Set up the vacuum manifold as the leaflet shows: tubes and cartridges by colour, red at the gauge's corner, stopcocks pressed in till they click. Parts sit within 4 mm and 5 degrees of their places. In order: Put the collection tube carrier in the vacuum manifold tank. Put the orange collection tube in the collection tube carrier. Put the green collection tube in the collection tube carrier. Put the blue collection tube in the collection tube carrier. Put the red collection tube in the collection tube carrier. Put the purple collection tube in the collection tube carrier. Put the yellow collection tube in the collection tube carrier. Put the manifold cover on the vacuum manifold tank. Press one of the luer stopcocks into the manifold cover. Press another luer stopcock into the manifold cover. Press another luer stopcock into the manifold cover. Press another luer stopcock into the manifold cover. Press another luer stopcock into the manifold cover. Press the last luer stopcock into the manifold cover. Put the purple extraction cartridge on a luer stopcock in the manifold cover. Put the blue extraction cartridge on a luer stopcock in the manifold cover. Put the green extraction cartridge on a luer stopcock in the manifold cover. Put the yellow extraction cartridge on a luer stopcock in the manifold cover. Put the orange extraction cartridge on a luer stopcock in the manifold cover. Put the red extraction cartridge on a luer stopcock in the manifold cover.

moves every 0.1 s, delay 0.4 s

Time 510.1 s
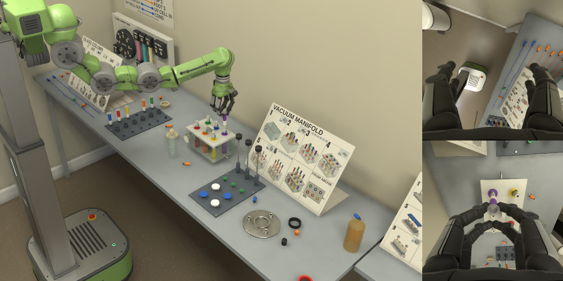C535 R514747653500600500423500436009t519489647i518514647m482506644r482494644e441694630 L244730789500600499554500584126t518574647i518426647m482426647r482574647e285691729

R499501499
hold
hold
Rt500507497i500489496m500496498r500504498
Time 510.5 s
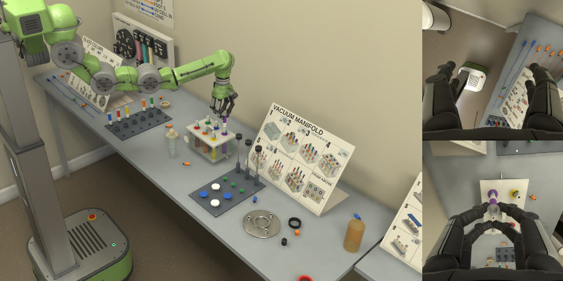C535 R514750653500600500423500436009t519489647i518514647m482506644r482494644e441695630 L244730789500600499554500584126t518574647i518426647m482426647r482574647e285691729

Rt500502499i500496499m500498500r500502500
Rt500499500i500501500m500501500r500499500
Rt500499500m500501500r500499500
Rt500498500i500502500m500502500r500498500
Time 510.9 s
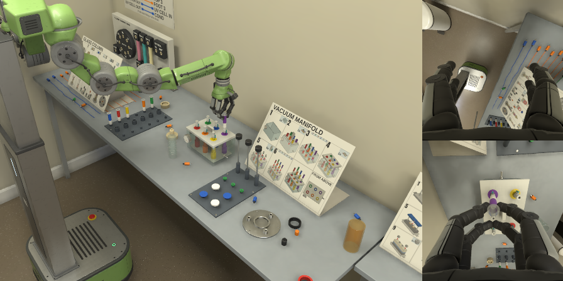C535 R514750653500600500423500436009t519489647i518514647m482506644r482494644e440696630 L244730789500600499554500584126t518574647i518426647m482426647r482574647e285691729

Rt500498500i500502500m500503500r500497500
Rt500493500i500506500m500507501r500493501
Rt500493499i500506499m500510501r500491501
Ri500504500m500509502r500491502
Ri500501500m500507502
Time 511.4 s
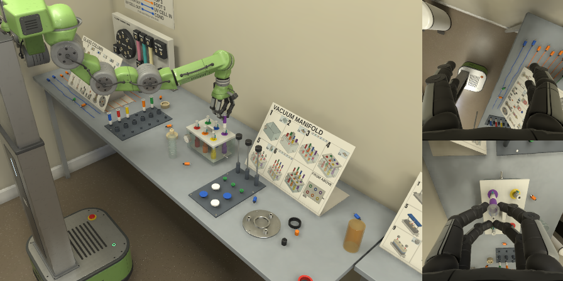C535 R514750653500600500423500436013t519487647i518516647m482507644r482492644e440696630 L244730789500600499554500584126t518574647i518426647m482426647r482574647e285691729

R500497499i500499500m500504501r500496501
R500489499
R496482500
R481484506501501501500m500501500
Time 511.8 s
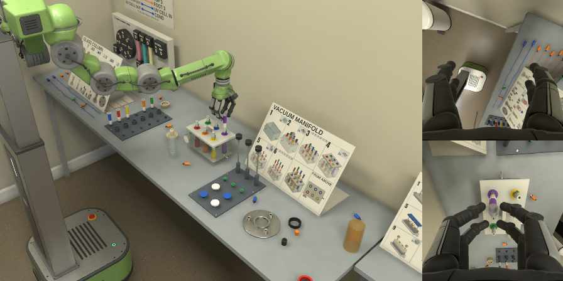C535 R514750653500600500423500436025t519480647i518521646m482516645r482484645e440696630 L244730789500600499554500584126t518574647i518426647m482426647r482574647e285691729

R464492513502502501500
R453500518502503501500
R449505519501503502500
R448508520501503502500
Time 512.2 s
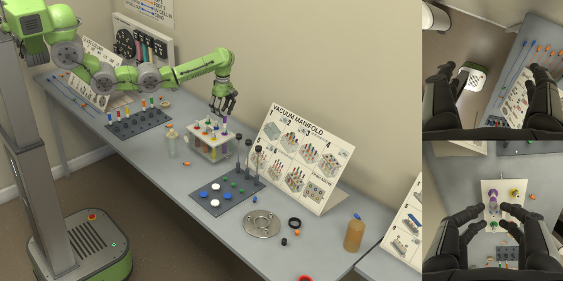C535 R513745653500600500423500436025t519479646i518521647m482520646r482480646e439695630 L245730789500600499554500584126t518574647i518426647m482426647r482574647e285691729

R448509520502503502500
R448510520502503503500
R449510520502503503500
R448510520502503502500
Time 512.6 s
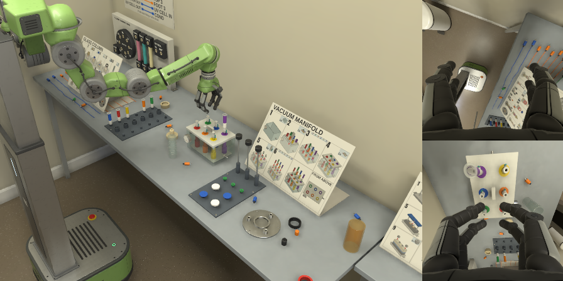C535 R496745660500600502421501439025t519479646i518521647m482520646r482480646e427702631 L244730789500600499554500584126t518574647i518426647m482426647r482574647e285691729

R448509520502503502500
R448509520502503503500
R449509520502503503500
R449510519502503502500
